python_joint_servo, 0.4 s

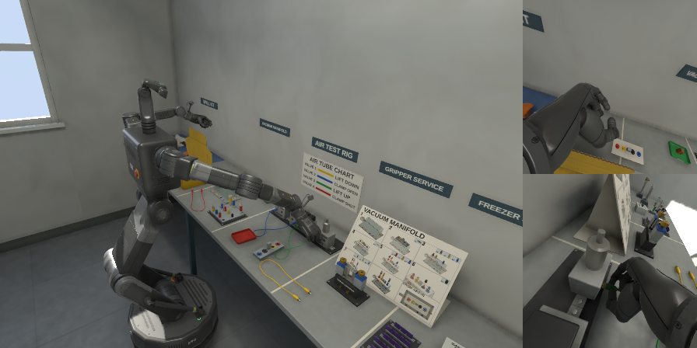R joints 74 47 -111 54 51 -55 132, 566 -553 37, 32 -1 -95, -2 -100 0, 0, tips 12 39 104, 18 58 108, 7 45 62, -10 43 56, -22 42 50. L joints 95 88 -89 96 102 -37 51, 511 444 372, 39 -66 -64, -86 -50 -1, 7, tips 18 -31 107, 18 -63 108, 6 -43 74, -10 -41 66, -21 -39 60. Torso joints 368. Base. Camera -371 -1340 924, 55 73 -41, 81 -59 3
right.servo_j([1.293, 0.824, -1.937, 0.940, 0.895, -0.967, 2.299])
right.gripper.move(0.000)
right.move_thumb(0.012, 0.039, 0.104)
right.move_index(0.018, 0.058, 0.108)
right.move_middle(0.007, 0.045, 0.062)
right.move_ring(-0.010, 0.043, 0.056)
right.move_little(-0.022, 0.042, 0.050)
left.servo_j([1.663, 1.537, -1.557, 1.669, 1.775, -0.643, 0.885])
left.gripper.move(0.007)
left.move_thumb(0.018, -0.031, 0.107)
left.move_index(0.018, -0.063, 0.108)
left.move_middle(0.006, -0.043, 0.074)
left.move_ring(-0.010, -0.041, 0.066)
left.move_little(-0.021, -0.039, 0.060)
torso.move(0.368)
base.move(0.000, 0.000, 0.000)

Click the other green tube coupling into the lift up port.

right.servo_j([1.289, 0.781, -1.926, 0.887, 0.910, -0.954, 2.272])
right.move_thumb(0.021, 0.062, 0.087)
right.move_index(0.025, 0.031, 0.086)
right.move_ring(-0.011, 0.043, 0.056)
left.servo_j([1.661, 1.533, -1.558, 1.664, 1.778, -0.642, 0.881])
left.gripper.move(0.008)
left.move_index(0.017, -0.063, 0.108)
